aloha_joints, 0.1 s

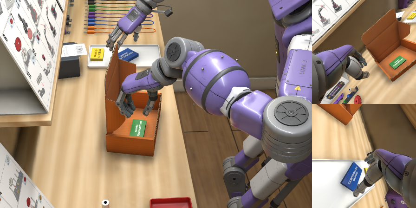R joints 50 68 -52 96 76 -32 -38, 500 -328 65, 26 -16 -95, 63 78 4, 96, tips 15 -12 123, 21 105 124, 4 105 125, -13 106 122. L joints 68 73 -56 134 50 -66 48, 422 217 203, 2 -1 -100, -97 25 -2, 21, tips 15 -29 125, 21 -64 126, 4 -65 125, -13 -65 121. Torso joints 481. Base. Camera 384 1090 909, 0 -79 -62, -100 -2 4
[1.179, 1.280, -0.979, 2.341, 0.877, -1.143, 0.835, 0.22, 0.015, -0.029, 0.125, 0.021, -0.064, 0.126, 0.004, -0.065, 0.125, -0.013, -0.065, 0.121, 0.872, 1.185, -0.899, 1.673, 1.334, -0.552, -0.668, 1.00, 0.015, -0.012, 0.123, 0.021, 0.105, 0.124, 0.004, 0.105, 0.125, -0.013, 0.106, 0.122, 0.481, 0.000, 0.000, 0.000]

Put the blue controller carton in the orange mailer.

[1.179, 1.280, -0.979, 2.341, 0.878, -1.143, 0.835, 0.22, 0.015, -0.029, 0.125, 0.021, -0.064, 0.126, 0.004, -0.065, 0.126, -0.013, -0.066, 0.121, 0.874, 1.182, -0.898, 1.662, 1.341, -0.552, -0.680, 1.00, 0.015, -0.013, 0.123, 0.021, 0.105, 0.124, 0.004, 0.105, 0.125, -0.013, 0.106, 0.122, 0.481, 0.000, 0.000, 0.000]
